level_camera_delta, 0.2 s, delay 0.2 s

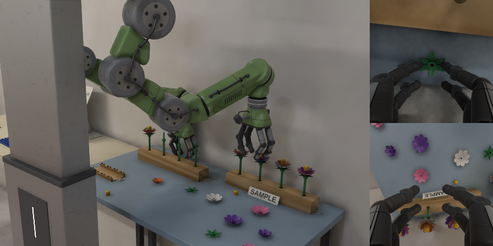R 226 477 1266, 0 100 0, -61 0 79, 36, tips 18 -26 147, 18 26 147, -18 26 147, -18 -26 147. L 3 652 1695, 6 99 8, -79 0 62, 35, tips 18 26 147, 18 -26 147, -18 -26 147, -18 26 147. Base. Camera 1453, 0 29 96, 100 -1 0

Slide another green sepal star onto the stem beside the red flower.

R500500500500500500501t500499500i500501500m500500500r500499500 L500502500500500500483t500492500i500509499m500509499r500491499
